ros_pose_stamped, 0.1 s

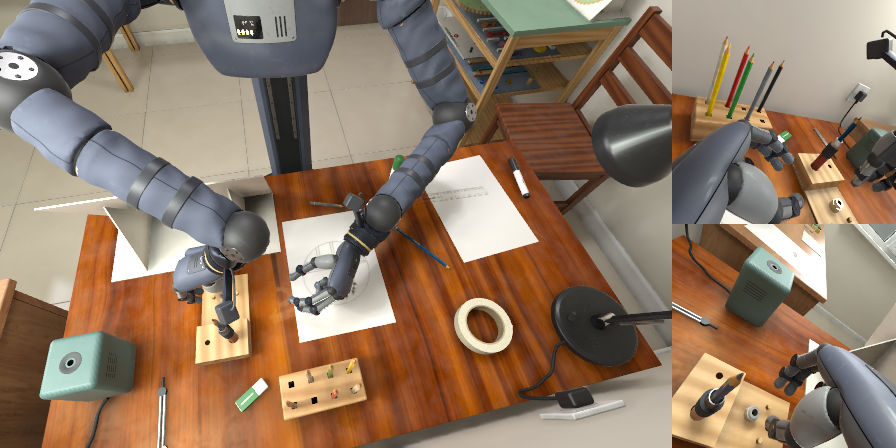R 547 -134 103, 0 0 -100, -4 -100 0, 31, tips 15 24 125, 24 70 125, 6 70 125, -9 40 66, -21 39 59. L 549 29 102, 5 -90 -43, -100 -5 0, 33, tips 15 -23 124, 24 -71 125, 6 -71 125, -10 -40 66, -21 -39 60. Base. Camera 764 70 708, -50 7 -86, 9 100 3
right_pose: {position: {x: 0.5475, y: -0.1336, z: 0.1026}, orientation: {x: -1.000, y: 0.019, z: -0.001, w: 0.002}}
right_gripper: {position: 0.0306}
right_thumb: {thumb_x: 0.0152, thumb_y: 0.0243, thumb_z: 0.1245}
right_index: {index_x: 0.0238, index_y: 0.0701, index_z: 0.1255}
right_middle: {middle_x: 0.0063, middle_y: 0.0697, middle_z: 0.1251}
right_ring: {ring_x: -0.0093, ring_y: 0.0404, ring_z: 0.0659}
right_little: {little_x: -0.0211, little_y: 0.0395, little_z: 0.0591}
left_pose: {position: {x: 0.5487, y: 0.0291, z: 0.1025}, orientation: {x: 0.612, y: -0.584, z: 0.388, w: 0.367}}
left_gripper: {position: 0.0330}
left_thumb: {thumb_x: 0.0149, thumb_y: -0.0228, thumb_z: 0.1244}
left_index: {index_x: 0.0239, index_y: -0.0708, index_z: 0.1252}
left_middle: {middle_x: 0.0063, middle_y: -0.0710, middle_z: 0.1250}
left_ring: {ring_x: -0.0098, ring_y: -0.0401, ring_z: 0.0659}
left_little: {little_x: -0.0210, little_y: -0.0393, little_z: 0.0596}
base: {forward: 0.0000, left: 0.0000, turn_left: 0.000}

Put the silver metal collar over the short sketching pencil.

right_pose: {position: {x: 0.5476, y: -0.1335, z: 0.0874}, orientation: {x: -1.000, y: 0.019, z: -0.001, w: 0.002}}
right_gripper: {position: 0.0309}
right_thumb: {thumb_x: 0.0153, thumb_y: 0.0239, thumb_z: 0.1246}
right_index: {index_x: 0.0239, index_y: 0.0701, index_z: 0.1255}
right_middle: {middle_x: 0.0064, middle_y: 0.0694, middle_z: 0.1253}
right_ring: {ring_x: -0.0105, ring_y: 0.0404, ring_z: 0.0659}
right_little: {little_x: -0.0216, little_y: 0.0395, little_z: 0.0592}
left_pose: {position: {x: 0.5486, y: 0.0291, z: 0.1026}, orientation: {x: 0.612, y: -0.583, z: 0.388, w: 0.367}}
left_gripper: {position: 0.0332}
left_thumb: {thumb_x: 0.0151, thumb_y: -0.0229, thumb_z: 0.1245}
left_index: {index_x: 0.0239, index_y: -0.0712, index_z: 0.1253}
left_middle: {middle_x: 0.0063, middle_y: -0.0702, middle_z: 0.1249}
left_ring: {ring_x: -0.0099, ring_y: -0.0405, ring_z: 0.0664}
left_little: {little_x: -0.0207, little_y: -0.0390, little_z: 0.0603}
